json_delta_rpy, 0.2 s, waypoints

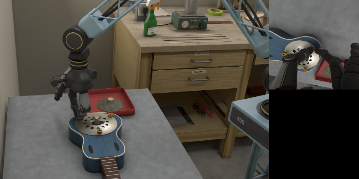R 647 -345 88, 1 0 -100, 10 -100 0, 4, tips 0 -16 175, 30 119 162, 0 12 177, -30 118 162. Camera 1016 730 780, -42 -78 -46, -89 45 7

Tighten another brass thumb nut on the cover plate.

{"arm": {"position": {"x": -1.7, "y": 0.9, "z": -2.0}, "rotation": {"roll": 0.0, "pitch": 0.0, "yaw": -24.0}, "thumb": {"thumb_x": 0.0, "thumb_y": 0.0, "thumb_z": -0.2}, "index": {"index_x": 0.0, "index_y": 0.4, "index_z": -0.4}, "middle": {"middle_x": 0.0, "middle_y": -0.3, "middle_z": 0.8}, "ring": {"ring_x": 0.0, "ring_y": 0.3, "ring_z": -0.3}}}
